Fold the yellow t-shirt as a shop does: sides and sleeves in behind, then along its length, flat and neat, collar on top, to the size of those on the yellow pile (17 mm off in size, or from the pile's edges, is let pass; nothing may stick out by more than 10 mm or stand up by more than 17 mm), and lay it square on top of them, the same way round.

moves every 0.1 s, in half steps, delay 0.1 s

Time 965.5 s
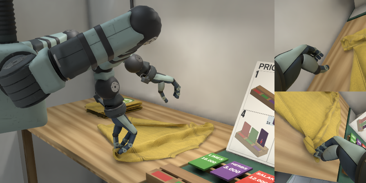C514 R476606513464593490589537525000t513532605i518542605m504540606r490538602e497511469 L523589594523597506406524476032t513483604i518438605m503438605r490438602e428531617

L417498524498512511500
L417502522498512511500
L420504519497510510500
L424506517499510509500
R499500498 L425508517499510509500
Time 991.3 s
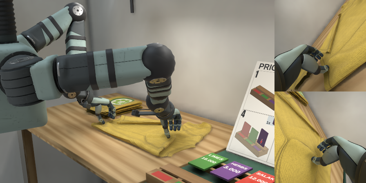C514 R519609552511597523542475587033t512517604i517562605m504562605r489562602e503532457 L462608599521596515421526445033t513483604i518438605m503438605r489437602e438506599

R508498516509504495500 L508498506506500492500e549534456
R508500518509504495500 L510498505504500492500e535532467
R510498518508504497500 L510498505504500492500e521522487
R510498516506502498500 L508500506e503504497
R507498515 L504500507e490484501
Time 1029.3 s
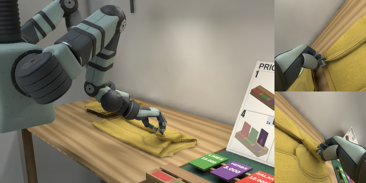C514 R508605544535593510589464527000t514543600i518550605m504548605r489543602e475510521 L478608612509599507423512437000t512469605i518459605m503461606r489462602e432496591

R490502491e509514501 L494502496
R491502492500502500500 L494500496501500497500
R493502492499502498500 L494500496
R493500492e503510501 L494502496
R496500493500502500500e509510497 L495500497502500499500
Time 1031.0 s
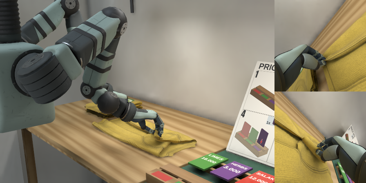C514 R505606541533594510590466527000t514539601i520550605m503550604r489551603e477511521 L476608611511599509423514438000t512467604i518454605m504454605r488452604e433497591

R494500496497496510500t500487501i499508500m500506500 L494498496499500503500t500512501i500489500m499490500r501493499
R494498496497494510500t500496500i499502500m500502500 L494498496497500505500t500504500i500496500m499496500
R494498496497494510500t500501500r500501500 L494496494i500501500
R494498496496492512500m500499500 L494496494497500503500
R494498496496492514500t500501500 L494498494497500503500i500501500
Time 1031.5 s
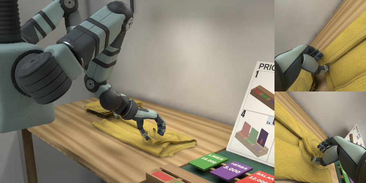C514 R504606541525597508591474532034t513516605i517562605m503562605r489562602e481507515 L475608610508599507423510437033t513484604i518437605m503438605r490438602e432496591

R494498496496492514500 L494498494497500505500
R492498496494492513500 L493496492496500506500
R492498496494492513500e514482468 L493496492496500506500
R491498499494490515500 L491496492494500506500
R491498499494490515500 L491496492492500509500
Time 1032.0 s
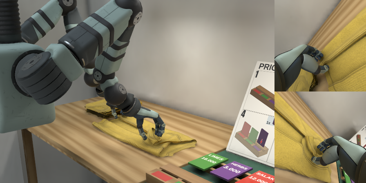C514 R502606540512599505591488540032t512517605i517562605m503562605r489562602e487502506 L474608609503600503422505437032t513483604i518438605m503438605r490438602e431494591

R493498498494492515500 L491496492492500509500
R493498498492492515500 L493496492492500509500
R493500498492492513500 L493496492493500511500
R493500498494492513500 L493494492493500511500
R493500498496492512500 L494494494492500509500
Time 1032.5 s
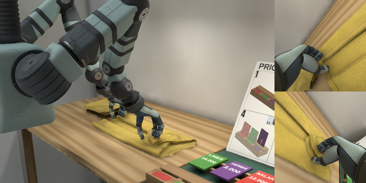C514 R500606540498600498588503548032t512517605i517562605m503562605r489562602e492499497 L471607607495600496422493437032t513483604i518438605m503438605r490438602e429492591

R493498498495492510500 L494496494494500506500
hold
L497500499499500503500
L497500499
hold
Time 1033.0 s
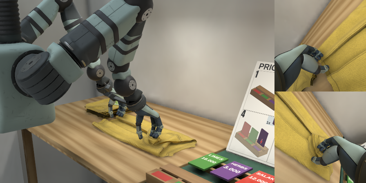C514 R499606540491599495585510552032t512517605i517562605m503562605r489562602e494499493 L470607605489599491423486438032t513483604i518438605m503438605r490438602e428491591

hold
hold
R499500496
hold
R499500498
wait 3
R496498499501504504500 L499496498
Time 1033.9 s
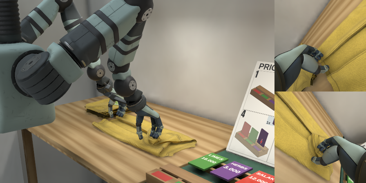C514 R499606539491599495585510552032t512517605i517562605m503562605r489562602e494499493 L470607605489599491423486438032t513483604i518438605m503438605r490438602e428491591

R494498502501508508500 L497496499
R492498503501510508500 L497496497
R491500503503512509500 L497496497
R490500501503512509500 L499494498
R490498501503510509500 L499492498501500497500
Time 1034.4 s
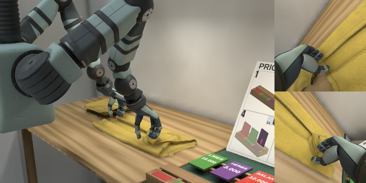C514 R497606540484599497588515545032t512517605i517562605m503562605r489562602e494499492 L470606605489599491423486438032t513483604i518438605m503438605r490438602e427491591

R488498502503510508500 L499492496
R486498503500508506500 L497494497
R484498501499506504500 L497494497502502499500
R485498501499506504500 L497492499
R483498499499504504500 L499492496501502497500
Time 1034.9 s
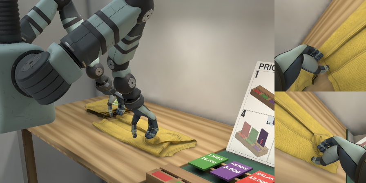C514 R494606541477597500590521538032t512517605i517562605m503562605r489562602e494499493 L470605605490599492423487438032t513483604i518438605m503438605r490438602e427489590

R482498498499502503500 L499492496501502497500
R482498496499502503500 L499490496501504497500
R480498496 L501490497
R480498496 L501490496502502499500
R482496496 L503490495503504497500
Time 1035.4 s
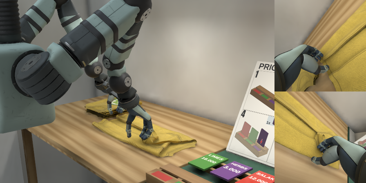C514 R489605541475597499590524536032t512517605i517562605m503562605r489562602e493499494 L470603604492599493421489440032t513483604i518438605m503438605r490438602e425488590

R482494496 L502490493503504497500
R480494496500498500500 L504490492501504497500
R482492498500496500500 L506488492501506497500
R489490498500494500500 L505488490503506497500
R494488496500494500500 L506490487503506495500
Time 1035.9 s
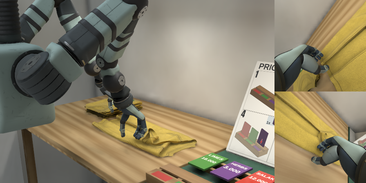C514 R484604540475597499590524537032t512517605i517562605m503562605r489562602e491497496 L471600603494600496418492443032t513483604i518438605m503438605r490438602e424486588

R499486496501494497500 L509490489503506495500
R499486498503494497500 L509490489503506497500
R499484498503492495500 L507490489503506497500
R501482496503492495500 L506490492503506495500
R501482497503494495500 L506492492501506496500
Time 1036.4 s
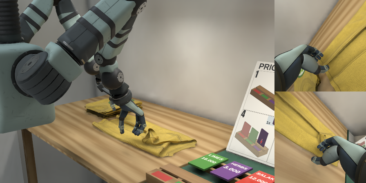C514 R484601540477597499588521543032t512517605i517562605m503562605r489562602e490494493 L474598601497600499415497448032t513483604i518438605m503438605r490438602e424485587

R501484497503494495500 L506494492501506497500
R501488496501494497500 L504494492501504497500
R501492497501496497500 L503494495
hold
hold
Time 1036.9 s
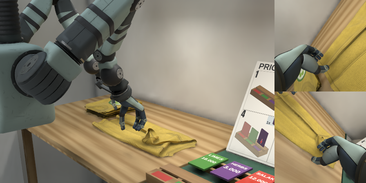C514 R485597539481598499586517548032t512517605i517562605m503562605r489562602e489492491 L475596599500600500413500451032t513483604i518438605m503438605r490438602e423484586

hold
hold
R505498503497500499500
R514496504
R520494508497498497500
R524494509494498496500
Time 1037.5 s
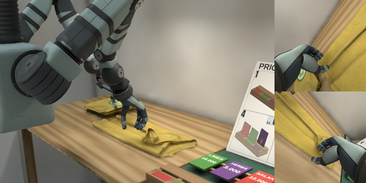C514 R487597540481598498586517548032t512517605i517562605m503562605r489562602e489492491 L475596599500600500413500451032t513483604i518438605m503438605r490438602e423484586

R527496510494500496500
R529496511496500495500
R532496513498498494500
R534498512498498494500
R536498513499500496500e513514500
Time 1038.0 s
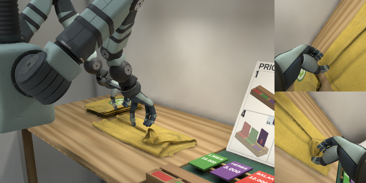C514 R495596543486599494586516548032t512517605i517562605m503562605r489562602e489492492 L475596599500600500413500451032t513483604i518438605m503438605r490438602e423484586

R536500513501500496500
R535502511503500495500
R535502511
R534504512503500497500
R534506512503500495500
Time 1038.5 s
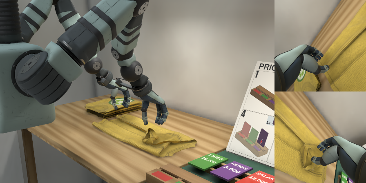C514 R505596547489599494587512549032t512517605i517562605m503562605r489562602e491495491 L476596599500600500413500451032t513483604i518438605m503438605r490438602e423484586

R531506511503500495500
R529506509503500495500
R525506506
R521504506503500497500
R511502502
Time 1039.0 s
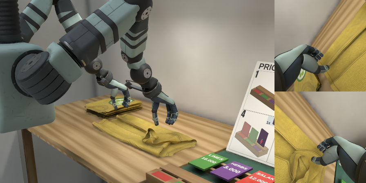C514 R514599550493600496587508549032t512517605i517562605m503562605r489562602e493499493 L475596599500600500413500451032t513483604i518438605m503438605r490438602e423484586

hold
hold
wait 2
R496502501497506510500
R497504503496512518500
R497506503497514522500
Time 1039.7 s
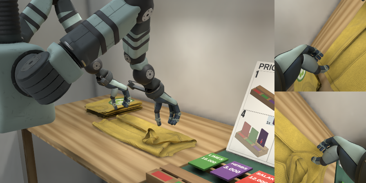C514 R515599551491600496588510547032t512517605i517562605m503562605r489562602e494500493 L475596599500600500413500451032t513483604i518438605m503438605r490438602e423484586

R496506501499514522500
R494506500499512517500
R491506499499510515500
R491504499499510515500
R491504499498508513500
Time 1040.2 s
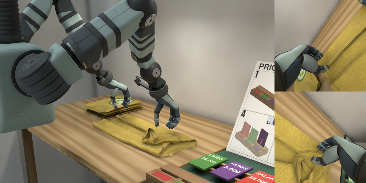C514 R513601552473596496589527536032t512517605i517562605m503562605r489562602e496503492 L476596599500600500413500451032t513483604i518438605m503438605r490438602e423484586

R491504499499506509500
R489504498500506506500
R486504496499506504500
R484504495499504504500
R481504494499502503500
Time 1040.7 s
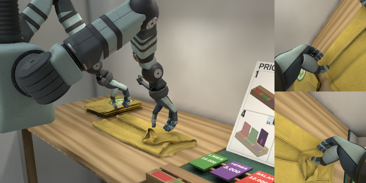C514 R511603551464593497589535530032t512517605i517562605m503562605r489562602e497504492 L476596599500600500413500451032t513483604i518438605m503438605r490438602e423484586

R480504492499502503500
R480502490499502503500
R480502490
R480502490500502500500
R478502491
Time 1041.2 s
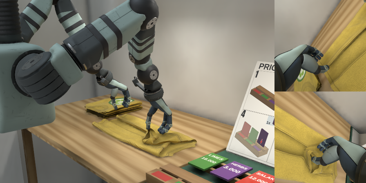C514 R506604550462592497588537528032t512517605i517562605m503562605r489562602e497504492 L475596599500600500413500451032t513483604i518438605m503438605r490438602e423484586

R478502493
R478502493
R480502490
R480500490
R480500490
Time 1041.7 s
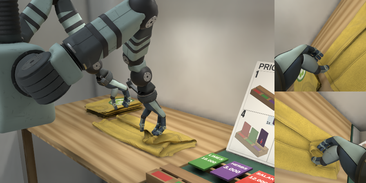C514 R500605547462592497589537527032t512517605i517562605m503562605r489562602e497503492 L475596599500600500413500451032t513483604i518438605m503438605r490438602e423484586

R480502492
R480502492e504506499
R480500492
R482500491
R483500493
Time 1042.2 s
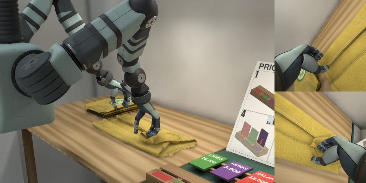C514 R495605545462592497589537527032t512517605i517562605m503562605r489562602e497503492 L475596599500600500413500451032t513483604i518438605m503438605r490438602e423484586

R483502493
R483502493
R482502491
R485500492
R487500492
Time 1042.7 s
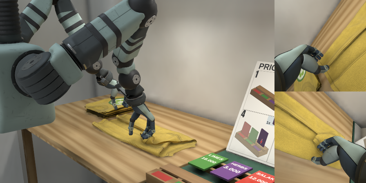C514 R491606544462592497589537527032t512517605i517562605m503562605r489562602e496502492 L475596599500600500413500451032t513483604i518438605m503438605r490438602e423484586

R487500494
R487498494
R489494493500498500500
R489488493501496497500
R492484494503496495500
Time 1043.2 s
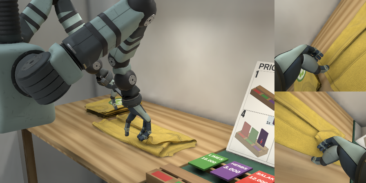C514 R488606542462592497589537528032t512517605i517562605m503562605r489562602e496502492 L475596599500600500413500451032t513483604i518438605m503438605r490438602e423484586

R494484496501496496500
R497486497501494496500
R501486497502494493500
R509486497501492491500
R515486495501490489500
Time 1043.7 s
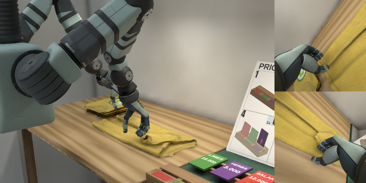C514 R487602541467594497589533532032t512517605i517562605m503562605r489562602e494498491 L475596599500600500413500451032t513483604i518438605m503438605r490438602e423484586

R521486495500490487500
R528486495499488485500
R534486495501486483500
R540488493501486483500
R540488493501486483500
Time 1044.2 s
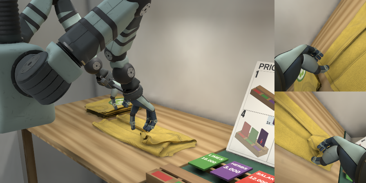C514 R494598540479598494588521542032t512517605i517562605m503562605r489562602e492495489 L475596599500600500413500451032t513483604i518438605m503438605r490438602e423484586

R524492496501490489500
R508496497501498496500
hold
hold
hold
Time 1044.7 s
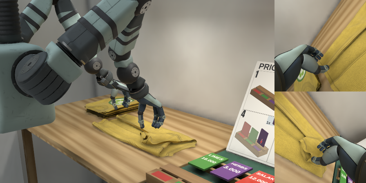C514 R501597540488599493587514548032t512517605i517562605m503562605r489562602e493494487 L475596599500600500413500451032t513483604i518438605m503438605r490438602e423484586

R497500499
hold
R496500501
hold
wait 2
R505504503501502508500
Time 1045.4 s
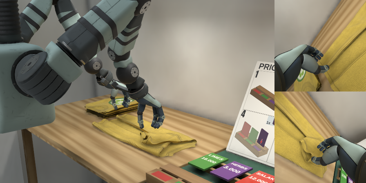C514 R500597540488599493587514548032t512517605i517562605m503562605r489562602e492494488 L475596599500600500413500451032t513483604i518438605m503438605r490438602e423484586

R511510507499506515500
R513512508499508517500 L499500498
R511510507499506517500
R508510504499506515500
R505510503500506513500
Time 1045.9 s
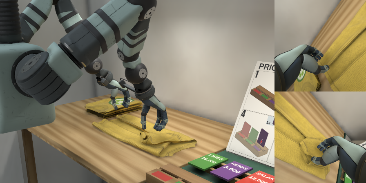C514 R503599542475597493586525544032t512517605i517562605m503562605r489562602e496498486 L476596599500600500413500451032t513483604i518438605m503438605r490438602e423484586

R503508503499504511500
R501510504499504509500
R498510501498502507500
R497508499499500504500
R495508497499500504500
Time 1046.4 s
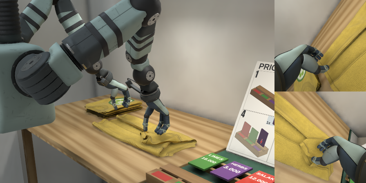C514 R503602543466594493585534540032t512517605i517562605m503562605r489562602e498501485 L475596599500600500413500451032t513483604i518438605m503438605r490438602e423484586

R492508496
R492508494499500503500
R489508493
R487506494
R487504494
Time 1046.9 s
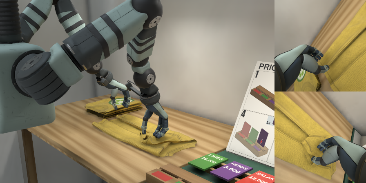C514 R501605542463592492584537540032t512517605i517562605m503562605r489562602e499503486 L475596599500600500413500451032t513483604i518438605m503438605r490438602e423484586

R487502492
R485502492e506506498
R485500492
R484502491
R482502491
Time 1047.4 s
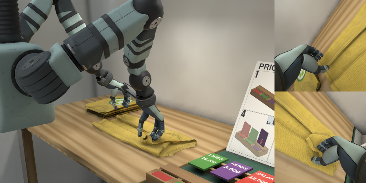C514 R498606540463593492584537540032t512517605i517562605m503562605r489562602e500503485 L475596599500600500413500451032t513483604i518438605m503438605r490438602e423484587

R482500491
R485500492498500501500
R485500492
R485500492
R487500492
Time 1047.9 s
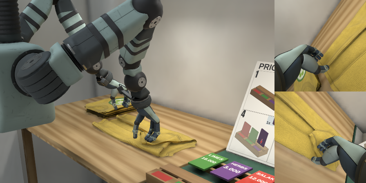C514 R494606538462592492584538539032t512517605i517562605m503562605r489562602e499503486 L475596599500600500413500451032t513483604i518438605m503438605r490438602e423484587

R487500494
R487500494
R487500494
R487500494
R490498495
